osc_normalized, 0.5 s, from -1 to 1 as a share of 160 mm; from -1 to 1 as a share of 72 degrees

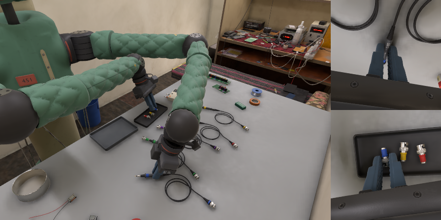R 485 355 27, 37 16 -91, 39 -92 0, 13. L 769 144 20, -20 -27 -94, 81 -58 0, 8. Camera 1078 -99 563, -60 54 -60, 66 75 2

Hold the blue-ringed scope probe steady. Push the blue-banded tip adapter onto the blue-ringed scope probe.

[0.216, -0.297, 0.149, -0.006, 0.008, 0.067, 1.00, -0.002, -0.005, 0.094, 0.013, -0.009, 0.000, 0.99]
